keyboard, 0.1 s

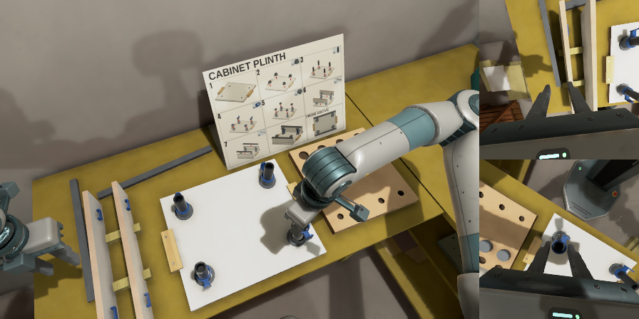R 149 700 257, 0 100 0, -72 0 -69, 44. L -393 649 150, 0 100 0, 93 0 38, 44. Base. Camera 817, -1 84 54, 100 1 0

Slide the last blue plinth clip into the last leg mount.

R> r2
